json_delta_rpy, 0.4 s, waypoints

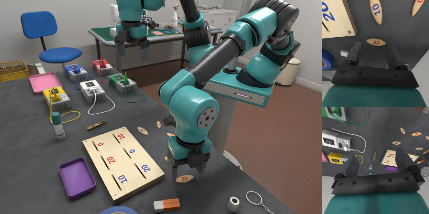R 588 -230 232, 0 0 -100, 0 100 0, 94. L 799 107 45, 0 0 -100, -76 65 0, 67. Camera 1169 236 474, -74 -43 -53, -52 85 4

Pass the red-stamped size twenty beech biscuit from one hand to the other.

{"right": {"position": {"x": 0.0, "y": 0.1, "z": 0.0}}, "left": {"position": {"x": -3.4, "y": -0.2, "z": -33.3}, "rotation": {"roll": 0.0, "pitch": 0.0, "yaw": 0.1}}}
